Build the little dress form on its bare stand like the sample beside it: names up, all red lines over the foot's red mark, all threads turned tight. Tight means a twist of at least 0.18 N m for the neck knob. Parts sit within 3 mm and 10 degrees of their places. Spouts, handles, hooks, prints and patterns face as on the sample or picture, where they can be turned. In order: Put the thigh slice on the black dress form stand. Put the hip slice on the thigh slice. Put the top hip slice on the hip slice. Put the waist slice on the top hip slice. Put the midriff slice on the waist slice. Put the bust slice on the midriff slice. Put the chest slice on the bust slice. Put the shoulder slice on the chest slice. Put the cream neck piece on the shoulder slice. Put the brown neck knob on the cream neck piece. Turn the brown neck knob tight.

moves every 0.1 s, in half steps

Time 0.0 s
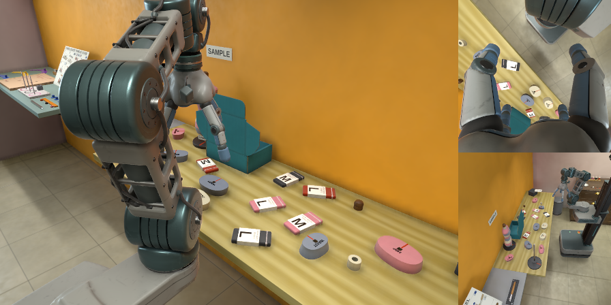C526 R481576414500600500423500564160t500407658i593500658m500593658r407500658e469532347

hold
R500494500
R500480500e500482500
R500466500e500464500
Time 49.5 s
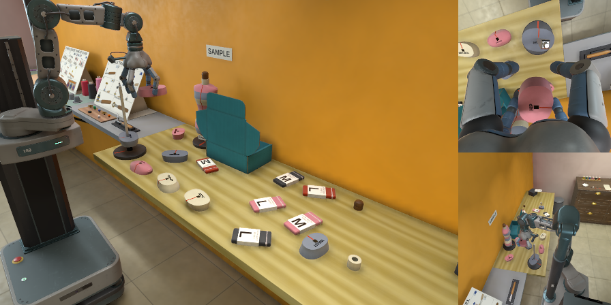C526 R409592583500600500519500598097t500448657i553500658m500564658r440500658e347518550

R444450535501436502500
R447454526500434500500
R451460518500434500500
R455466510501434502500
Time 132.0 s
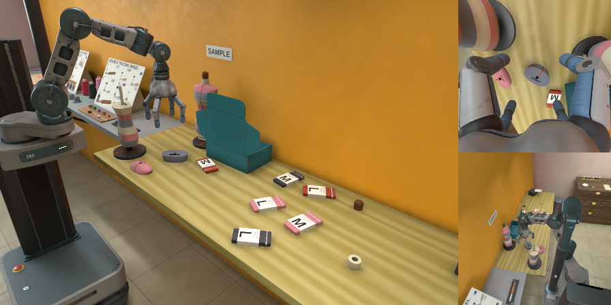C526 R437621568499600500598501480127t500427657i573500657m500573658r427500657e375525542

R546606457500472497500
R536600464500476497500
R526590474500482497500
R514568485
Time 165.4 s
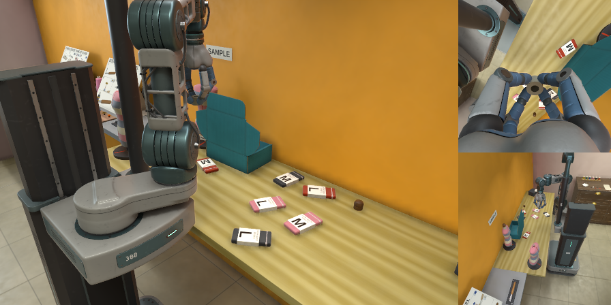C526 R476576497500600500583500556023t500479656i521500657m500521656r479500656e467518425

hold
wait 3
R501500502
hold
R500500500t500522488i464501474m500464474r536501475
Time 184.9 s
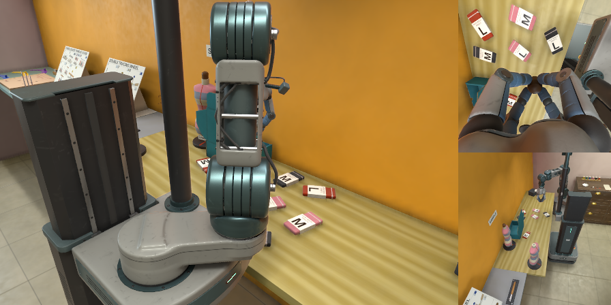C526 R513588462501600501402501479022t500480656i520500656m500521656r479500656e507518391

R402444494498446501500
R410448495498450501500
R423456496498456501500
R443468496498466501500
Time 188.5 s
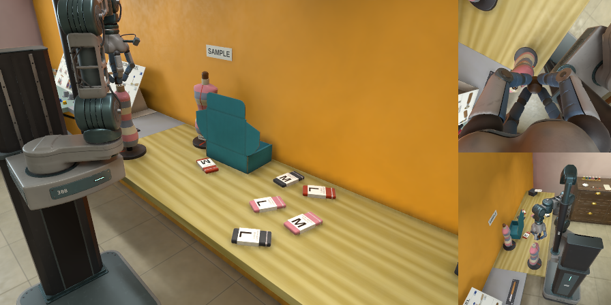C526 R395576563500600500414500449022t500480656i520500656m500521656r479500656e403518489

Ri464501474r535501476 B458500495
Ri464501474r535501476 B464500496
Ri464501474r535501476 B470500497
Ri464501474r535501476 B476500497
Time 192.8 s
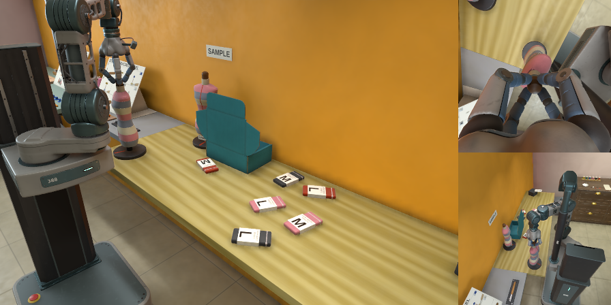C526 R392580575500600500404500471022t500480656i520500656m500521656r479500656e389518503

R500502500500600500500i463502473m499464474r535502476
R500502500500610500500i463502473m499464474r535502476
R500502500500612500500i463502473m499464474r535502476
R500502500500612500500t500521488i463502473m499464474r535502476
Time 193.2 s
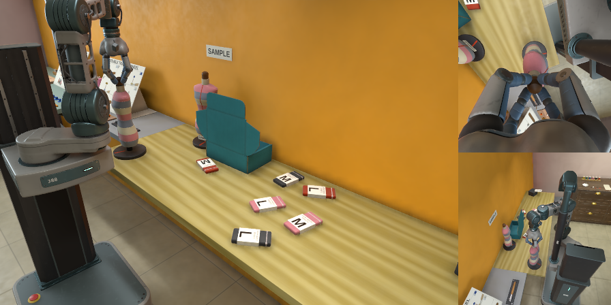C526 R392580575500600500413500549022t500480656i520500656m500521656r479500656e389518503

R500502500500612500500i463502473m499464474r535502476
R500502500500612500500i463502473m499464474r535502476
R500502500500612500500i463502473m499464474r535502476
R500502500500612500500i463502473m499464474r535502476
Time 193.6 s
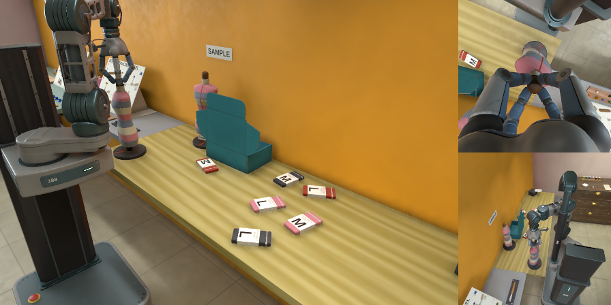C526 R392580575500600500467500594022t500480656i520500656m500521656r479500656e389518503

R500502500500612500500i463502473m499464474r535502476
R500502500500612500500i463502473m499464474r535502476
R500502500500612500500i463502473m499464474r535502476
R500502500500612500500i463502473m499464474r535502476
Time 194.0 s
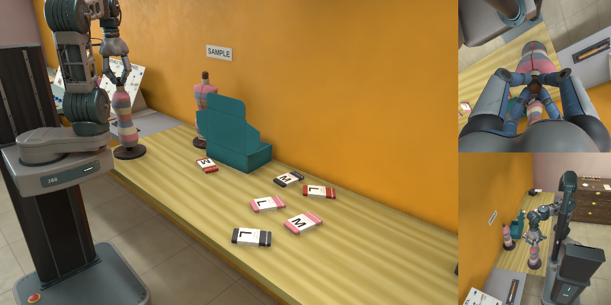C526 R392580575500600500556499583022t500480656i520500656m500521656r479500656e388518503

R502502499500612500500i463502473m499464474r535502476
R502502499500612500500i463502474m499464474r535502476
R502502499501612502500i463502473m499464474r535502476
R502502499501612502500i463502473m499464474r535502476
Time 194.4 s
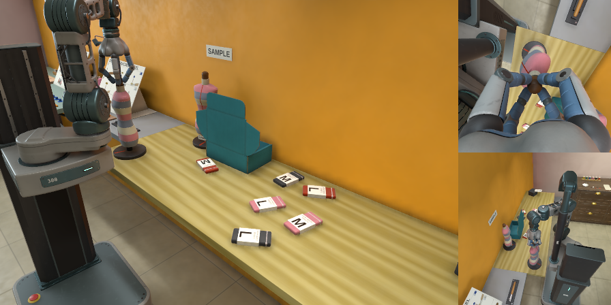C526 R392580575500600501599500515022t500480656i520500656m500521656r479500656e388518503

R502502499498612501500i463502473m499464474r535502476
R502502499498612501500i463502473m499464474r535502476
R502502499500612500500i463502473m499464474r535502476
R502502499500612500500i463502473m499464474r535502476
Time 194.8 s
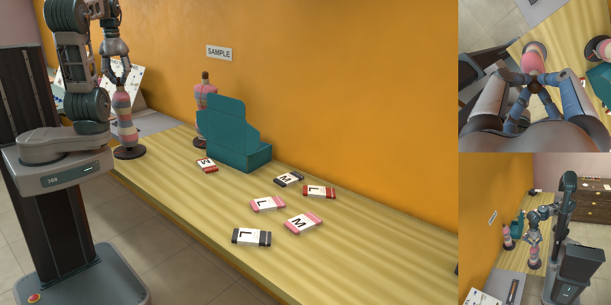C526 R392580575500600500578500437022t500480656i520500656m500521656r479500656e388518503

R502502499500606500500i463502473m499464474r535502476
R502502499500588500500i463502473m499464474r535502476
R502502499500568500500t500514493i474501484m499475485r524501486
R502502499500544500500t500503498i494500497m500494497r506500497
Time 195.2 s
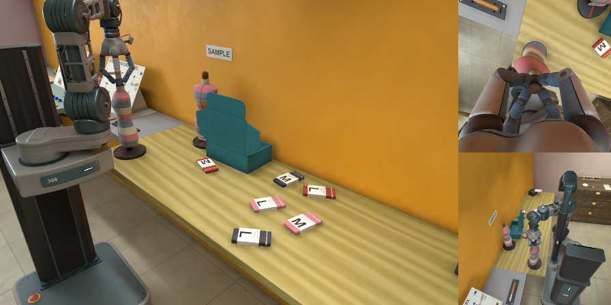C526 R392580575500600500533500405022t500480656i520500656m500521656r479500656e387518503

R502502499500524500500t500498500i502500500m500502500r498500500
R502502499500512500500t500497500i503500500m500503500r497500500
Rt500494500i507500500m500506500r494500500
Rt500492501i509500501m500509501r492500501
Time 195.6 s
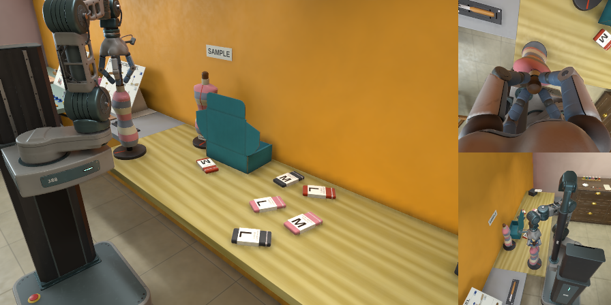C526 R392580575500600500521500402032t500475656i525500656m500525656r475500656e387518503

Rt500492501i507500501m500507501r492500501
Rt500496501r495500501
R497498500500494500500
R497496500500480500500i501500500
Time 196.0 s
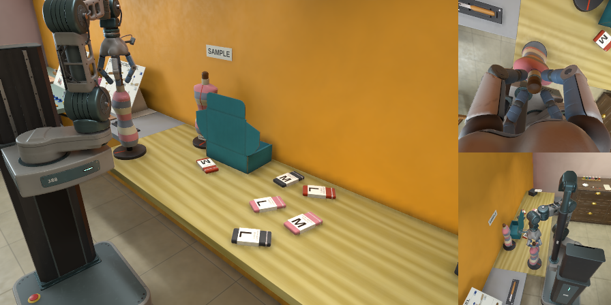C526 R392580575500600500525500403043t500469657i530500657m500531657r469500657e387518503

R500494500500460500500
R500496500500430500500
R500500500500406500500
R500500500500396500500
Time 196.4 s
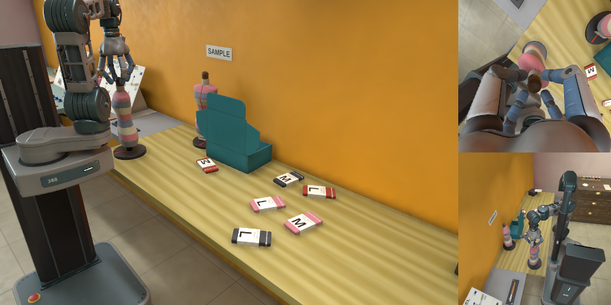C526 R392580575500600500573500431043t500469657i531500657m500531657r469500657e388518503

R500500500500394500500
R500500500500396500500
R500500500500396500500
R500500500500396500500
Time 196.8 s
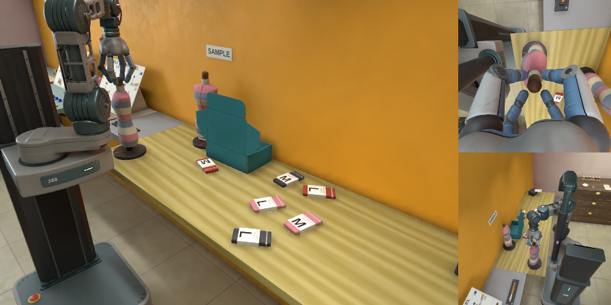C526 R392580575500600500600500503043t500469657i531500657m500531657r469500657e388518503

R500500500500396500500
R500498500500394500500
R500498500500394500500
R499500498500396500500
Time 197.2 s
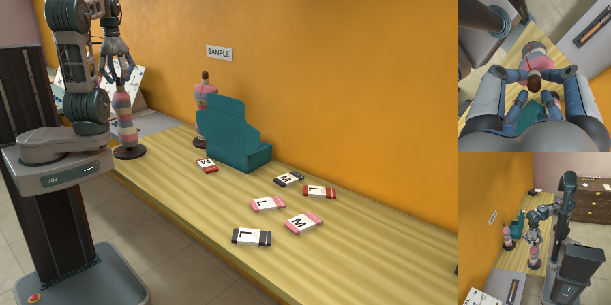C526 R392579575500600500575500566043t500469657i531500657m500531657r469500657e388518503

R499502498500396500500
R500500500500396500500
R500500500500396500500
R500500500500396500500
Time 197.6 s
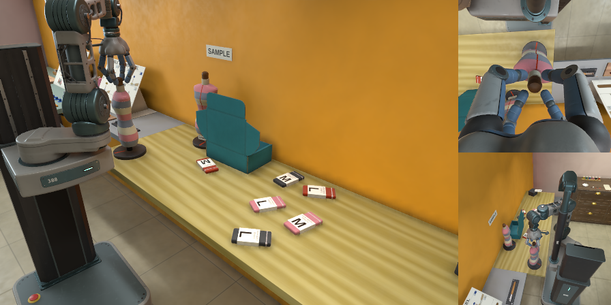C526 R392580575500600500496500600043t500469657i531500657m500531657r469500657e389518503

R500500500500396500500
R500500500499396498500
R500500500500396500500
R499500498500394500500
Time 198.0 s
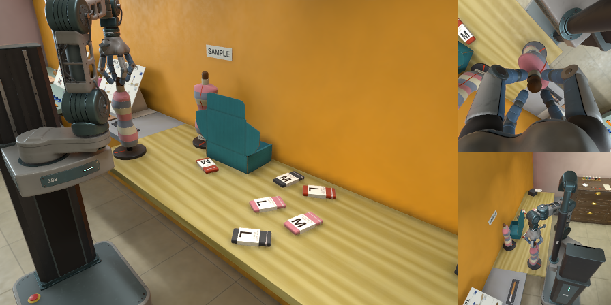C526 R392580575500600500427500568043t500469657i531500657m500531657r469500657e389518503

R502500499502396499500
R500498500502396499500
R498498501500396500500
R498500501500394500500
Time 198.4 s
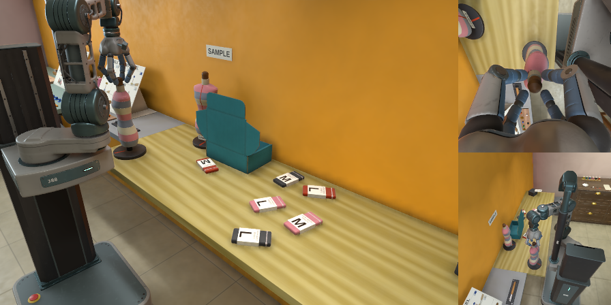C526 R392580575500600500400500496043t500469657i531500657m500531657r469500657e389518503

R500500500500396500500
R499500498500396500500
R499500498500400500500
R500500500502414499500
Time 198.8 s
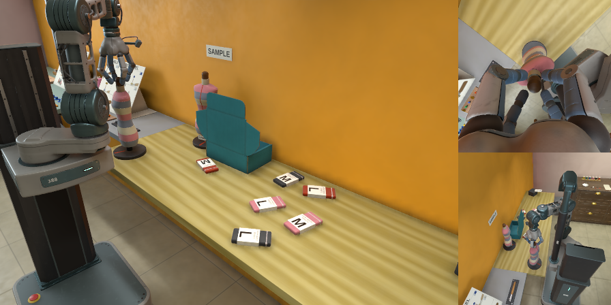C526 R392580575500600500430500429043t500469657i531500657m500531657r469500657e389518503

R500500500502434499500t500508500i492500500m500493500r508500500
R499500498500456500500t500511500i489500500m500489500r512500500
R500500500500476500500t500511500i489500500m500489500r512500500
R500500500500490500500t500504498i493500497m500493497r507500497
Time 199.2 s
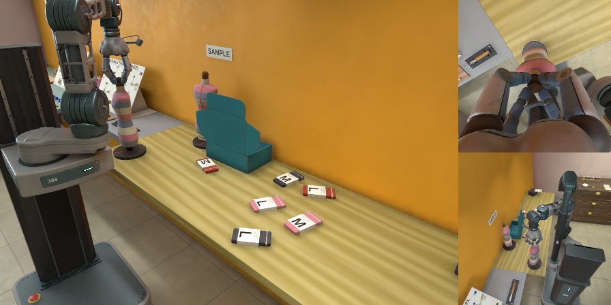C526 R392580575500600500452500412026t500478658i523500658m500523657r477500658e389518503

Rt500511494i483500491m500483491r518500490
Rt500519488i471500482m500471482r529500481
Rt500520488i470500481m500470481r531500480
Rt500516492i475500486m500475486r525500486
Rr525500486
R500494497
hold
Rt500518491i473500484m500473484r528500483
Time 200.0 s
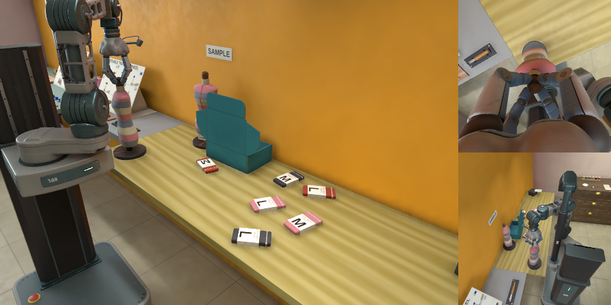C526 R392580575500600500454500411023t500479656i521500656m500521656r479500656e389518503

Rt500520488i469500480m500469480r531500479
Rt500523487i466500477m500466477r535500476
Rt500523486i466500476
R500496497500512500500
R500498497500530500500
R499498498500556500500
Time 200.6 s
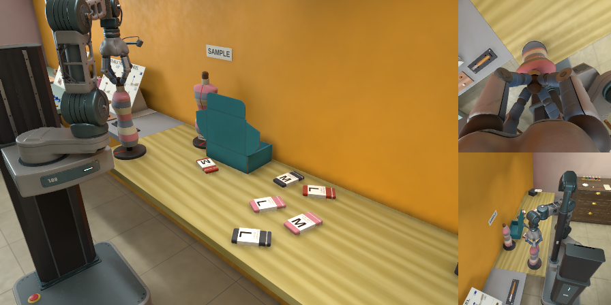C526 R392580575500600500441500420022t500480656i520500656m500521656r479500656e389518503

R499498498500584500500
R500498497500600500500
R500498497500604500500
R500498497500606500500
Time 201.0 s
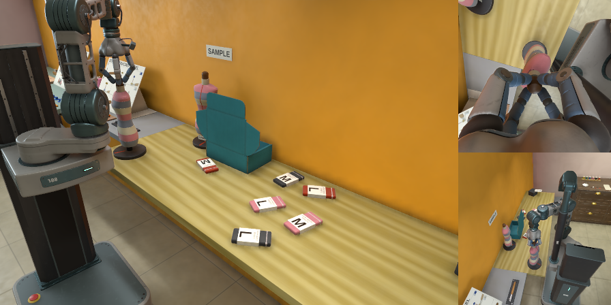C526 R392580575500600500402500480022t500480655i520500656m500521656r479500656e389518503

R499498498500606500500
R500498500500604500500
R502498499498604501500
R502498499498604501500
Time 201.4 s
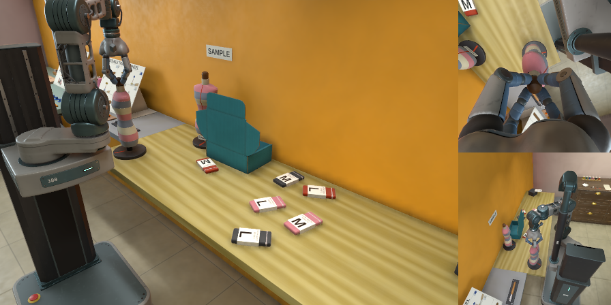C526 R392580575500600500417499555022t500480655i520500656m500521656r479500656e389518503

R502498499499604498500
R502498499500604500500
R502498499500606500500
R502498499500606500500
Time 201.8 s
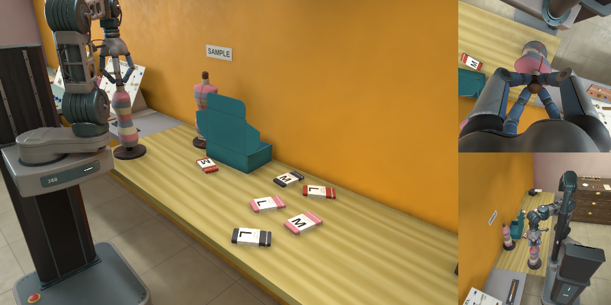C526 R392580575500600500471500596022t500480655i520500656m500521656r479500656e389518503

R500498500498604501500t500522487m500465476
R502498499500604500500
R502498499500604500500
R500498497500604500500
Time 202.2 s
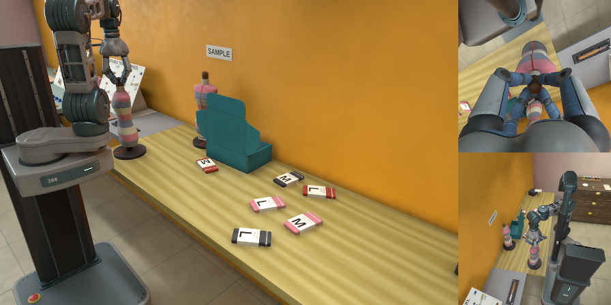C526 R392580575500600500555500584022t500480655i520500656m500521656r479500656e389518503

R502498499500606500500
R502498499500606500500
R500498497501604502500
R500498497501604502500
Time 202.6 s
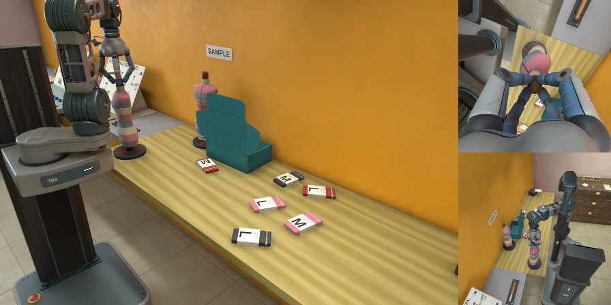C526 R392580575500600500598500520022t500480655i520500656m500521656r479500656e388518503

R500498497500604500500
R500498497498604501500
R500498497500604500500
R500498497500604500500
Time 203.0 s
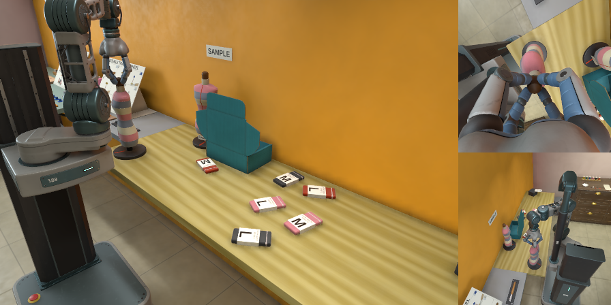C526 R392580575500600500584500446022t500480655i520500656m500521656r479500656e388518503

R500498497500604500500
R500498497500594500500
R500498497500578500500t500520489i469499479m500468479r532499479
R500496497500556500500t500509495i485500492m500485492r515500492
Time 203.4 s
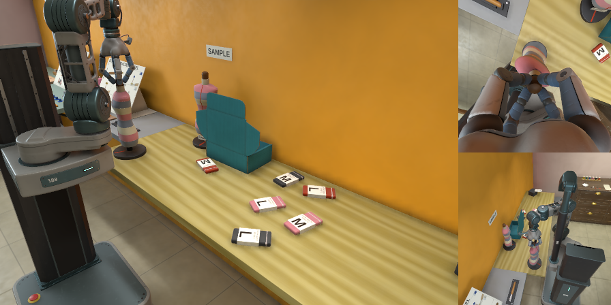C526 R392580575500600500539500408022t500479656i520500656m500521656r479500656e388518503

R500496497500534500500t500499500i501500500m500501500r499500500
R500498497500516500500t500498500i503500500m500503500r497500500
Rt500496500i504500500m500504500r496500500
Rt500493500i507500500m500507500r493500500
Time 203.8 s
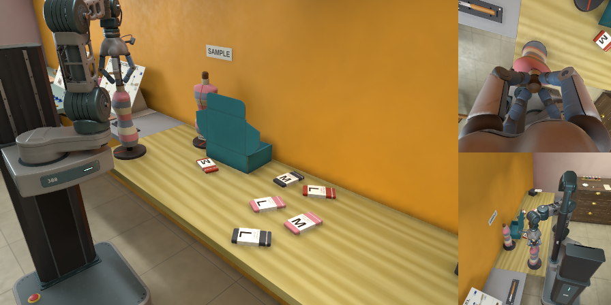C526 R392580575500600499524500403030t500475656i524500656m500524656r476500656e388518503

R500498500t500492501i508500501m500507501r493500501
Ri506500501m500506501
R500498500502488499500t500497501
R500496500500472500500m500502501
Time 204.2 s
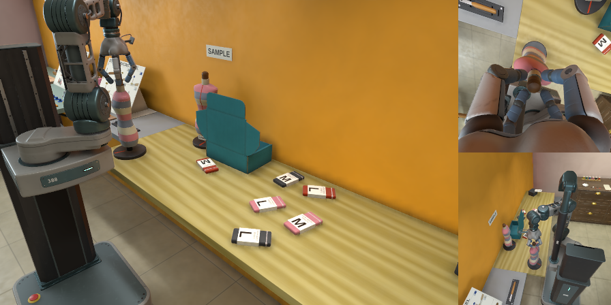C526 R392580575500600500527500404043t500468657i530500657m500530657r470500657e388518503

R499496498500444500500r499500500
R500498500500414500500
R500500500500400500500
R500500500500396500500
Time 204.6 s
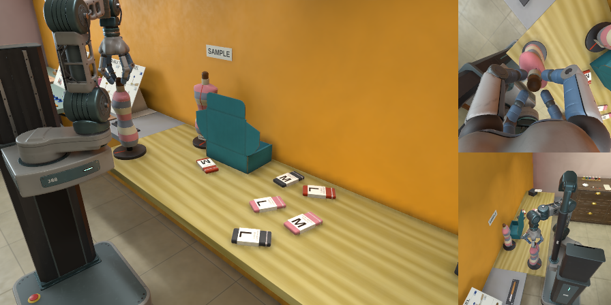C526 R392579575500600500581500441044t500468657i531500657m500531658r469500657e388518503

R500500500500394500500
R500500500500394500500
R500500500500396500500
R498500501500396500500
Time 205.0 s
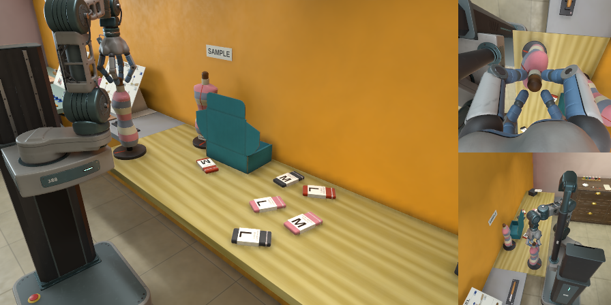C526 R392579575500600500599500516044t500468657i531500657m500531658r469500657e388518503

R499500498500396500500
R499500498500394500500
R500500500500394500500
R500500500500396500500
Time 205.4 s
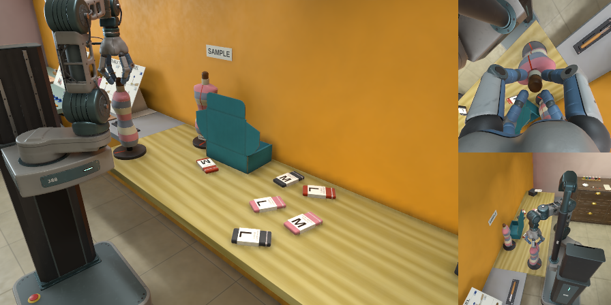C526 R392580575500600500558500581044t500468657i531500657m500531658r469500657e389518503

R500500500500396500500
R500498500500396500500
R500498500500396500500
R500500500500394500500
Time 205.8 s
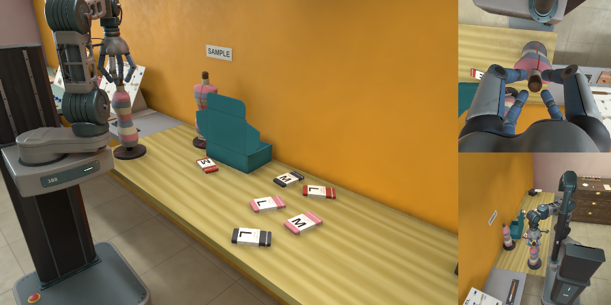C526 R392579575500600500493500600044t500468657i531500657m500531658r469500657e389518503

R500500500499394498500
R500500500499396498500
R497500500500396500500
R499500498500396500500
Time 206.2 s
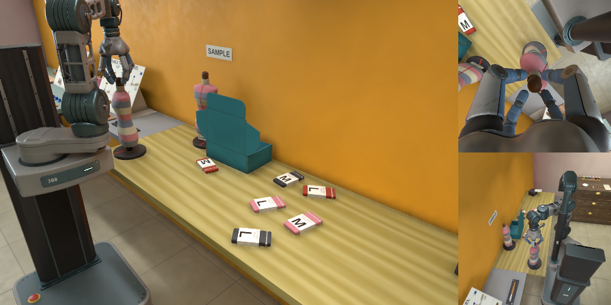C526 R392579575500600500425500566044t500468657i531500657m500531658r469500657e389518503

R500500500500396500500
R500500500500394500500
R500500500500394500500
R499500498502396499500
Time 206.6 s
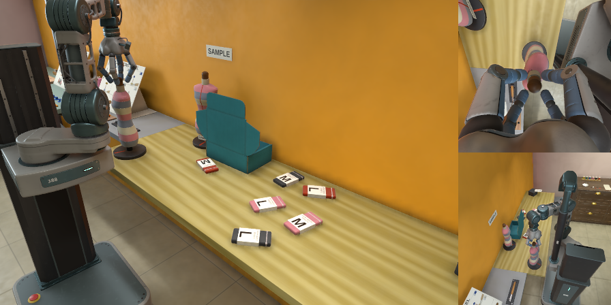C526 R392579575500600500402500483044t500468657i531500657m500531658r469500657e389518503

R500500500500396500500
R500500500500396500500
R500500500500406500500
R499500498500422500500t500502500i499500500m500497500r502500500
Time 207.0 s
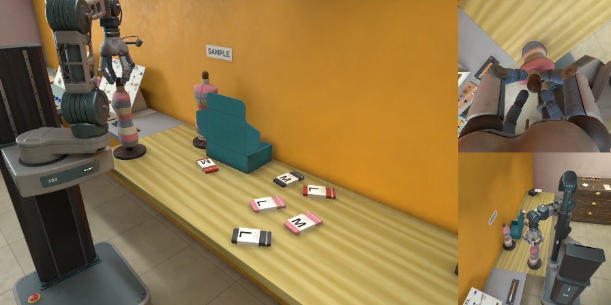C526 R392579575500600500438500422044t500468657i531500657m500531658r469500657e389518503

R499498498500446500500t500511500i489500500m500488500r511500500
R500500500500468500500t500511500m500488500r511500500
R500500500500484500500t500511500i490500500m500495500r510500500
Rt500499500m500495500r500500499
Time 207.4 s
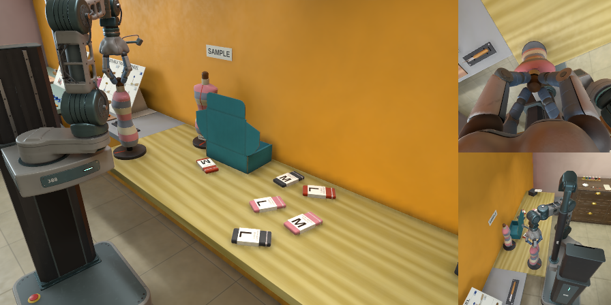C526 R392579575500600500456500410027t500477658i522500658m500523658r477500658e389518503

Rt500507497i491500496m500488495r511500495
Rt500517491i476500486m500473485r526500486
Rt500526484i465500475m500463474r538500475
Rt500527484i463500474m500462473r539500474
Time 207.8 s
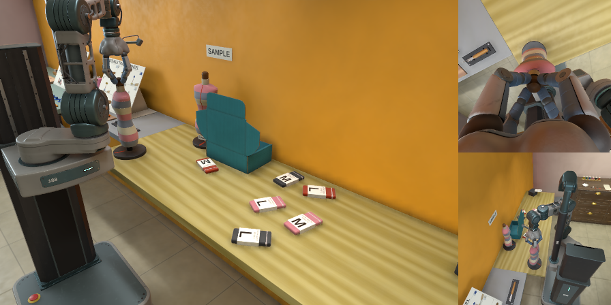C526 R392580575500600500456500410023t500478657i520500657m500520657r478500657e389518503

Rm500462473
R500498500t500525485r538500474
hold
hold
R500502500502516499500
